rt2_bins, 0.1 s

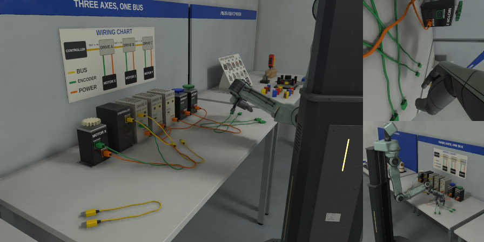R 511 209 72, 42 -67 -61, 85 53 -1, 18, tips 20 30 148, 20 82 150, 8 52 89, -13 48 80. Base. Camera -1031 438 521, 94 8 -32, 9 -100 0

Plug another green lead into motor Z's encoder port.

0 134 120 125 126 126 120 214 128 128 128 128 128 128 128 128 128 128 128 128 128 128 128
